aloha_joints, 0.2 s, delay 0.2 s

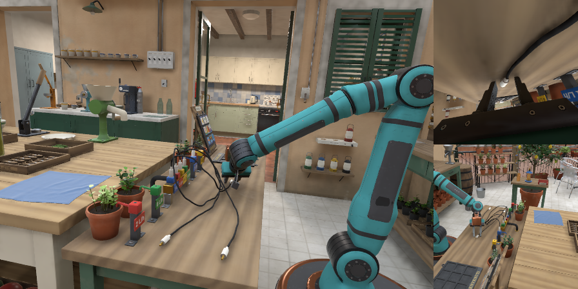R joints 12 -12 135 -55 55 103, 477 -241 17, 9 -70 -71, 99 12 0, 38. Camera 581 793 382, -3 -98 -20, -100 2 6
[0.209, -0.217, 2.350, -0.955, 0.962, 1.794, 0.34]

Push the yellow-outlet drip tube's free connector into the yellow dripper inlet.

[0.211, -0.218, 2.353, -0.958, 0.953, 1.789, 0.00]
